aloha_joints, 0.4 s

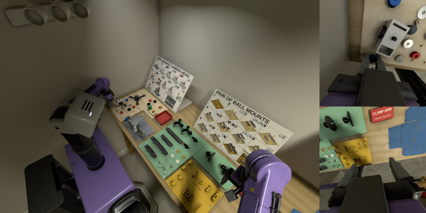R joints 170 68 41 98 56 150 142, 401 -409 228, 0 0 -100, 0 -100 0, 94. L joints 114 118 84 119 -39 -139 55, 291 536 17, 1 0 -100, 0 -100 0, 21. Torso joints 620. Base. Camera 102 -371 811, 42 57 -70, 79 -61 -2
[1.994, 2.056, 1.460, 2.082, -0.684, -2.422, 0.955, 0.23, 2.959, 1.179, 0.710, 1.703, 0.978, 2.625, 2.471, 1.00, 0.620, 0.000, 0.000, 0.000]

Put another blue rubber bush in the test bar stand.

[1.885, 2.011, 1.631, 2.142, -0.515, -2.492, 1.118, 0.19, 2.960, 1.180, 0.709, 1.703, 0.978, 2.624, 2.470, 1.00, 0.620, 0.000, 0.000, 0.000]
